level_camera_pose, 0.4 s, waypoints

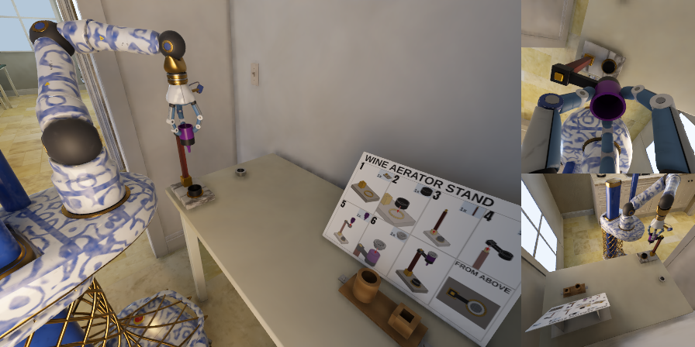R -256 263 773, -1 100 5, 49 5 -87, 43, tips 0 -30 146, 25 14 146, -27 14 146. Base. Camera 562, 0 50 87, 100 -1 0
R436566443499600505549505413043t500500500i500500500m500500500 B500500500

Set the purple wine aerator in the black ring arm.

R436566443499600505549505413048t500497500i502502500m497502500 B500501500
